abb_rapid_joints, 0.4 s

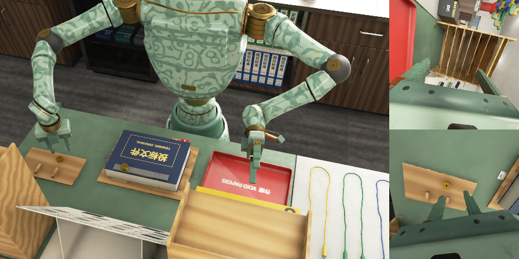R joints 78 55 -80 82 109 -99 31, 530 -382 89, 1 -1 -100, -44 90 -2, 44. L joints 96 59 -129 124 4 -88 55, 545 303 171, 97 11 -21, 21 1 98, 110. Torso joints 325. Base. Camera 1249 269 1147, -65 -14 -75, -22 98 0
T_ROB_R: MoveAbsJ [78.2,54.9,-80.5,81.6,109.2,-98.7,31.0], vmax, fine, tool0;
T_ROB_R: g_MoveTo 44.4;
T_ROB_L: MoveAbsJ [96.0,59.0,-129.4,123.5,4.5,-88.4,55.5], vmax, fine, tool0;
T_ROB_L: g_MoveTo 110.0;
Set_torso [324.6];
Set_base [0.0,0.0,0.0];

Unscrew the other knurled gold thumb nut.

T_ROB_R: MoveAbsJ [86.1,46.4,-87.1,86.4,113.5,-101.9,88.6], vmax, fine, tool0;
T_ROB_L: MoveAbsJ [96.0,59.0,-129.4,123.5,4.4,-88.3,55.5], vmax, fine, tool0;
Set_base [0.0,0.1,0.0];
